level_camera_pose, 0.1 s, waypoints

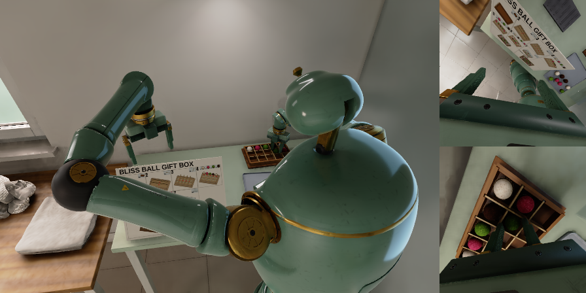R 290 845 1067, 0 100 1, 81 0 -59, 38. L -223 458 582, 0 100 0, 81 0 58, 110. Base. Camera 891, -2 61 79, 100 3 0
R572711517500600501581500441038 L444614395500600500581500558110 B500500500

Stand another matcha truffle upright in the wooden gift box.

R573710517500600500581500441042
